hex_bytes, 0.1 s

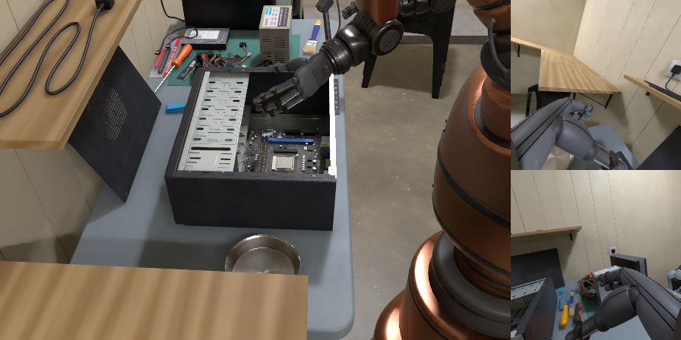R 239 694 1284, -73 44 -52, -64 -17 75, 81, tips 13 -10 103, 18 89 104, 3 90 105, -11 90 102. L -8 541 785, -89 38 24, 23 -6 97, 81, tips 13 10 103, 18 -89 104, 3 -89 105, -11 -90 102. Camera 907, -3 69 72, 100 5 0

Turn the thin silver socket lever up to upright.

7FB8048028008008000008008008008008008008008008008008008007FA8038048007FF8000008267ED8068007ED7FA800800800800800800
